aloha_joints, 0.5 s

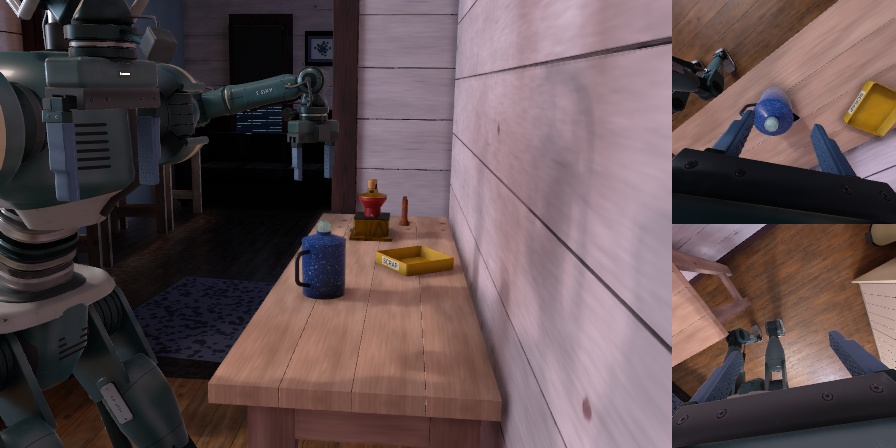R joints -14 129 35 123 -50 82 -133, 331 -252 364, 0 0 -100, 0 -100 0, 110. L joints 93 121 -79 112 -86 103 -41, 194 568 266, 1 0 -100, 53 85 0, 72. Torso joints 383. Base. Camera 790 -777 460, -36 91 -21, 93 37 1
[1.614, 2.112, -1.373, 1.956, -1.498, 1.790, -0.709, 0.66, -0.250, 2.258, 0.610, 2.147, -0.868, 1.424, -2.317, 1.00, 0.383, 0.000, 0.000, 0.000]

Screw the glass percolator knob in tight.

done
